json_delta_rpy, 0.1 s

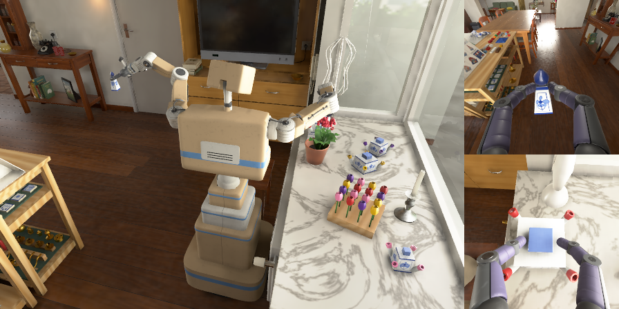R 642 -448 168, 58 0 -82, 1 -100 0, 52, tips 0 -35 146, 0 33 146. L 318 825 432, -2 90 -43, 100 3 1, 16, tips 0 17 145, 0 -15 146. Base. Camera -1254 -414 1110, 79 24 -56, 28 -96 -2

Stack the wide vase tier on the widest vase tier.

{"right": {"position": {"x": -3.0, "y": -7.9, "z": 9.0}, "rotation": {"roll": -0.2, "pitch": -0.2, "yaw": -0.9}, "grip": 0.37}, "left": {"grip": 0.01}}
